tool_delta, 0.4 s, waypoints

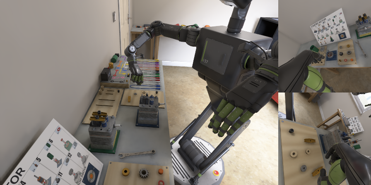R -13 557 917, -19 96 -19, 62 -3 -79, 19, tips 16 23 107, 17 70 108, 6 44 74, -10 40 66, -21 39 59. L 259 312 330, 0 100 0, 90 0 43, 96, tips 15 12 123, 21 -106 124, 4 -106 125, -13 -107 122, -28 -104 102. Base. Camera 652, 1 56 83, 100 -2 0

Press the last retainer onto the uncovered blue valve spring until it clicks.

R519484557496501489499t500500500i500501500m500500500r500500499l500500500 L500500500500500500500 B500500500
